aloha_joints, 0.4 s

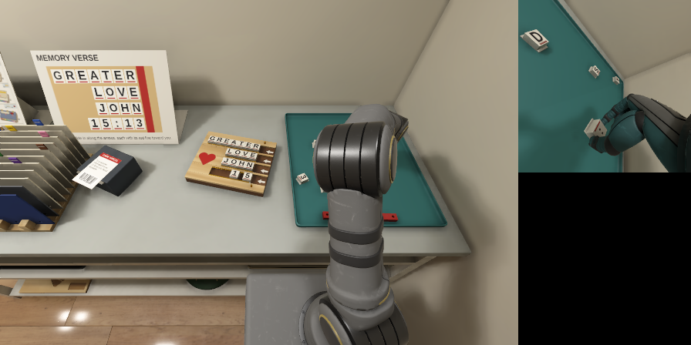R joints -24 32 -53 106 31 21 -24, 506 -203 68, -14 -19 -97, 92 -40 -5, 12, tips 13 21 104, 13 54 105, 6 36 58. Torso joints 449. Base. Head 0 53. Camera 14 158 634, 61 0 -79, 0 -100 0
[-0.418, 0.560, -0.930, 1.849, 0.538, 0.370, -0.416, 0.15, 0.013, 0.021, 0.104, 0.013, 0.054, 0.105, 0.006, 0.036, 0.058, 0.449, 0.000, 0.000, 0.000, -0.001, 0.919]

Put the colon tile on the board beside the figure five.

[-0.331, 0.269, -0.615, 1.949, 0.563, 0.547, -0.935, 0.00, 0.014, 0.034, 0.101, 0.015, 0.043, 0.101, 0.006, 0.036, 0.055, 0.449, 0.000, 0.000, 0.000, -0.001, 0.919]
